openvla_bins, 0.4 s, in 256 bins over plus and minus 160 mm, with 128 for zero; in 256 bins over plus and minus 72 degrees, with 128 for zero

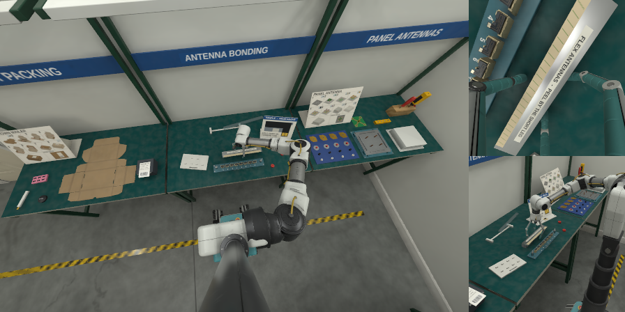R 59 -37 1274, 0 40 91, -17 -90 40, 82, tips 0 -49 200, 43 19 199, -43 19 199. Base. Camera 1160, 0 -41 -91

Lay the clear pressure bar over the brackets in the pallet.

128 128 128 128 128 128 116 128 128 128 129 130 128 127 132 128 128 128 128
